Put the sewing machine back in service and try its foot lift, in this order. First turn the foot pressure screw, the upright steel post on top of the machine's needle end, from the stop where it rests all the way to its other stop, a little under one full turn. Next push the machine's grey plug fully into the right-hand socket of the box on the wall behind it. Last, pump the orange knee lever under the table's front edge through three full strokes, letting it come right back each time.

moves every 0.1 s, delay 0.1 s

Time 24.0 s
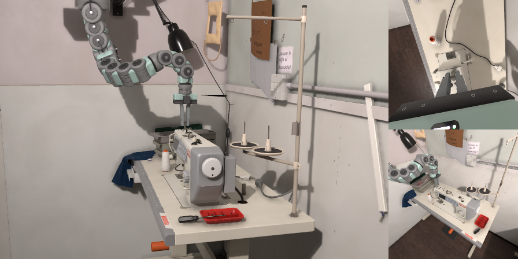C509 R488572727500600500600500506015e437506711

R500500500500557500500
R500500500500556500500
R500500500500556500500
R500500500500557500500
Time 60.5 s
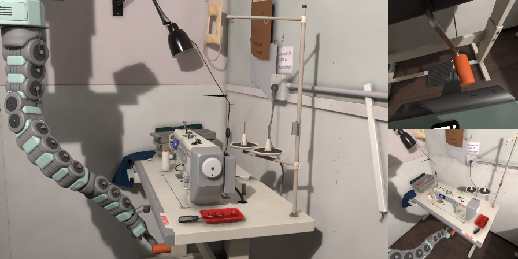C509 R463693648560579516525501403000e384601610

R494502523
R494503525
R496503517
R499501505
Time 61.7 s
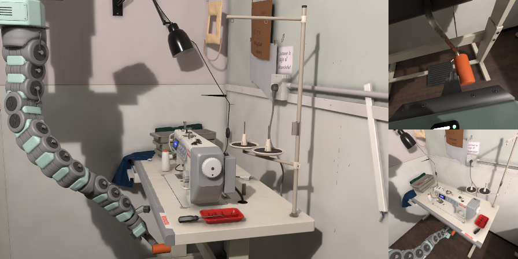C509 R464693645559579517525501403000e385600607

R504499481
R504500482
R502500489
R500502499
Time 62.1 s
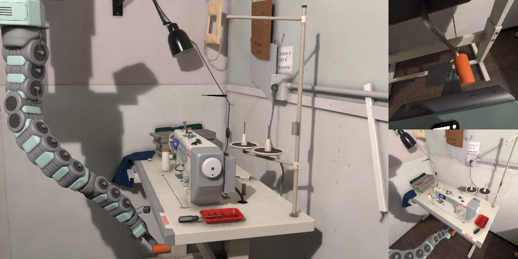C509 R464693645560579516525501403000e385600607

R497503512
R495503519
R494502523e498505519
R494502526
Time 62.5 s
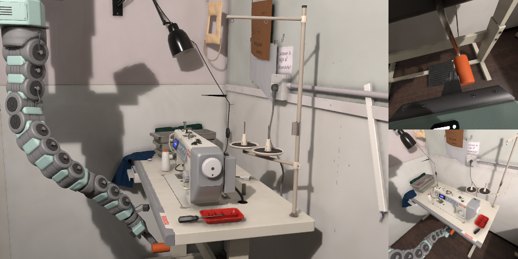C509 R462694651560579515525500403000e383602612

R496502517
R499501505
R503500490
R505500477
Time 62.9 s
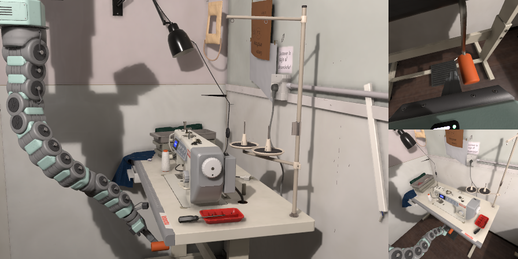C509 R461694655560579515525500403000e383603616

R507499471
R508498468
R507498470
R507498473
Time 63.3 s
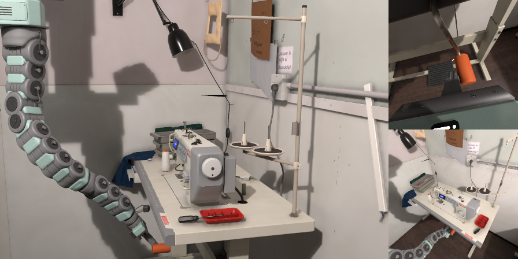C509 R463693647559579517525501403000e384601609

R507498472
R506498475
hold
R504500482
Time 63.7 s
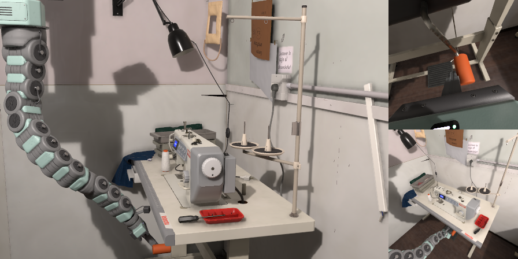C509 R464693644559579517525502403000e385600606

R502501489
R500502499
R497503512
R495503519
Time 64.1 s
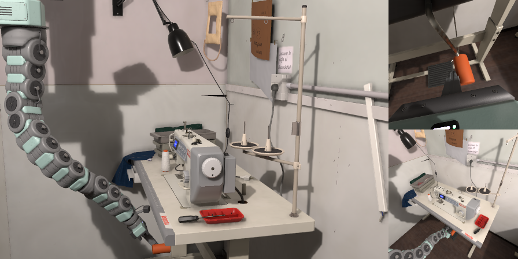C509 R463694648560579516525501403000e384601610

R494502523
R491501527
R481494524e489502506
R469484519500500500540e481498492
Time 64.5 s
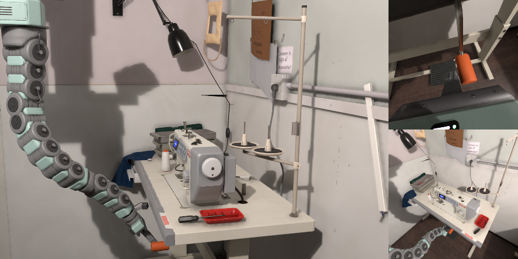C509 R458693658560579515525500403000e380604616

R458477513500500500540
R454473511500500500540
R455473507500500500540
R460476504500500500540
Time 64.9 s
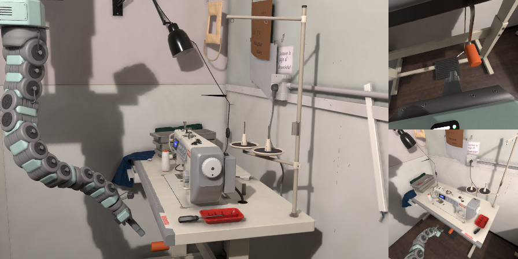C509 R440682663560579515525500403000e368602609

R475485502501500500540
R491494501500500500540
R500498501500500500540
R501499501500500500540
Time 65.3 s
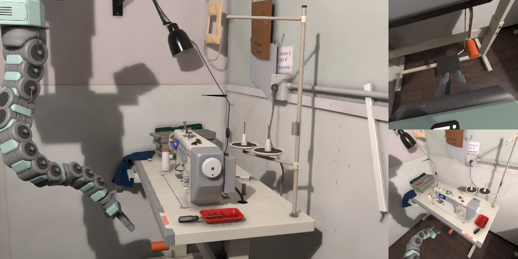C509 R433678663560579515525500403027e363601607

R500500500500500500539
R500500500
hold
hold
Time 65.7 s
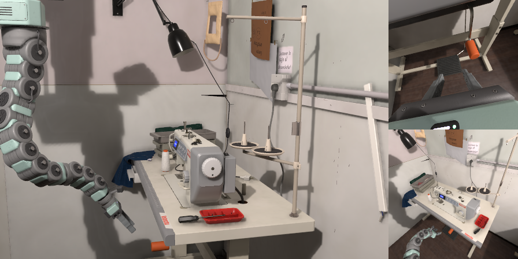C509 R433678663560579515525500403063e363601607

hold
hold
hold
hold
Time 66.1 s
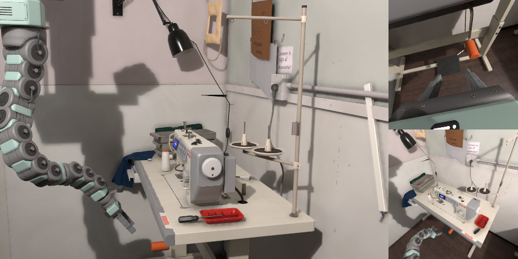C509 R433678663560579515525500403066e363601607

hold
hold
hold
hold
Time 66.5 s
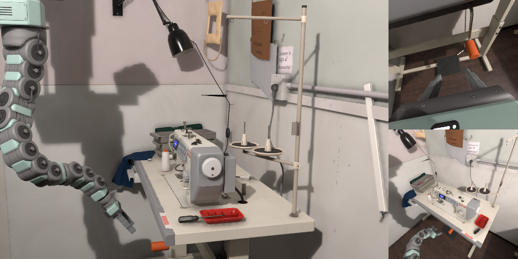C509 R433678663560579515525500403066e363601607

done
